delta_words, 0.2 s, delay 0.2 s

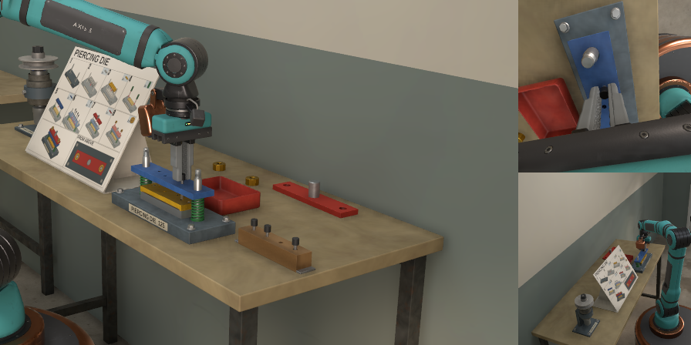R -138 483 1641, 0 100 1, -79 1 -62, 12. Base. Camera 590, 1 28 96, 100 -3 0

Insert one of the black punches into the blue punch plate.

R down 8 close 12 B500500500
